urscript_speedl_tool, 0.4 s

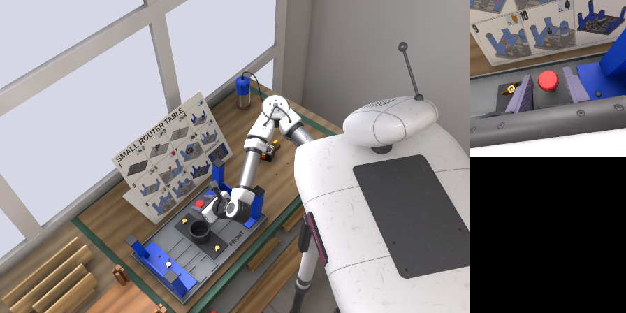R -173 1318 843, -63 58 52, 64 0 77, 48. Base. Camera 1392, -3 78 62, 100 4 0

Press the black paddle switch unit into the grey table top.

speedl(in_tool([0.099, 0.050, -0.125, 0.13, -0.50, 0.36]), a=5)
rq_move(51)
set_base([0.000, 0.000, 0.000])
